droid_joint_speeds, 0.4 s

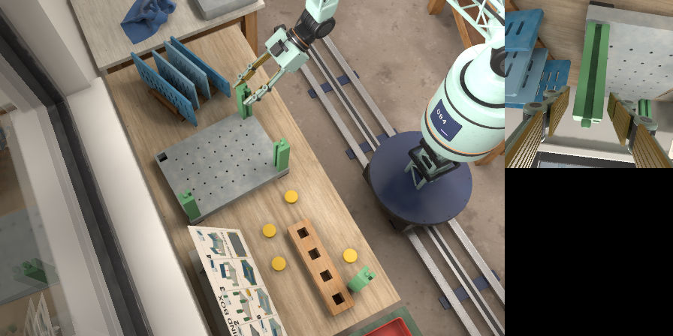R joints 43 49 129 -48 -53 2, 733 -379 197, 82 6 -58, -8 100 -1, 64. Torso joints 220. Camera 1060 443 1545, -15 -37 -92, -90 43 -3

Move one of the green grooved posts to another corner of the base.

[0.00, 0.01, -0.01, 0.01, 0.00, 0.00, 0.64, 0.000]
